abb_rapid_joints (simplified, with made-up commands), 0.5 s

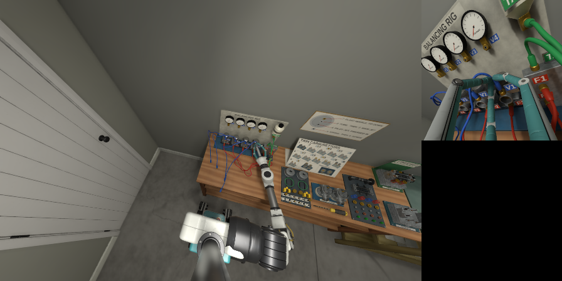R joints 3 30 -18 87 -77 3 -101, 684 -212 161, 94 30 -17, 0 -49 -87, 0, tips 0 -5 199, 10 2 200, -3 0 200. Torso joints 535. Base. Camera 36 9 1184, 49 13 -86, 25 -97 0
MoveAbsJ [2.8,30.5,-18.2,87.5,-77.3,3.5,-101.3], v10, fine, tool0;
g_MoveTo 0.3;
Set_thumb [0.0,-5.5,198.9];
Set_index [10.5,2.5,200.4];
Set_middle [-3.5,-0.2,200.3];
Set_torso [534.6];
Set_base [0.0,0.0,0.0];

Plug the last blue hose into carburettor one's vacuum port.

MoveAbsJ [2.4,29.2,-17.1,86.7,-77.2,4.6,-102.6], v20, fine, tool0;
g_MoveTo 43.4;
Set_thumb [0.0,20.4,187.4];
Set_index [-24.8,-14.7,181.7];
Set_middle [29.6,-17.0,180.9];
Set_base [0.1,0.1,0.0];
